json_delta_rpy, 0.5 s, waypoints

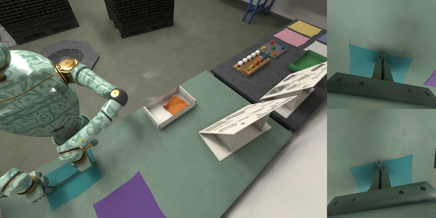R 479 -123 23, 0 0 -100, -100 3 0, 3. L 487 78 22, 0 0 -100, 100 -1 0, 3. Base. Camera 873 252 818, -45 35 -82, 61 79 0

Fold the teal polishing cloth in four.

{"right": {"position": {"x": 1.4, "y": 0.1, "z": 36.8}, "rotation": {"roll": -0.1, "pitch": 0.3, "yaw": 0.9}, "grip": 0.02}, "left": {"position": {"x": -1.6, "y": 0.0, "z": 36.4}, "rotation": {"roll": -0.2, "pitch": 0.4, "yaw": 0.7}, "grip": 0.00}, "base": {"forward": 0.0, "left": -0.1, "turn_left": 0.0}}
